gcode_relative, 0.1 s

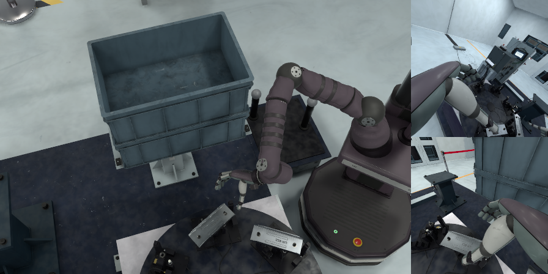R 569 -539 224, 55 -17 -82, -32 -95 -2, 102, tips 15 -17 139, 21 100 141, 4 100 140, -12 101 136, -27 104 120. L 491 76 481, 29 -85 -44, -94 -33 3, 114, tips 15 24 137, 21 -109 141, 4 -109 141, -13 -110 136, -28 -111 118. Camera 1152 -286 1728, -44 -26 -86, -48 88 -2

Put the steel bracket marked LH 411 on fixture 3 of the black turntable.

M2
